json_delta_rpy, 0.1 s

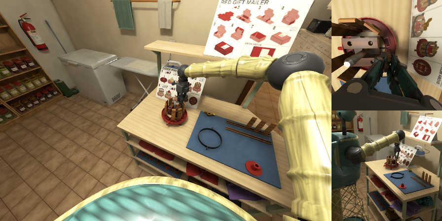R 823 153 154, 1 0 -100, 90 -44 1, 13. Base. Camera 127 28 712, 68 25 -69, 34 -94 0

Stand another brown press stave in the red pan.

{"arm": {"grip": 0.20}}
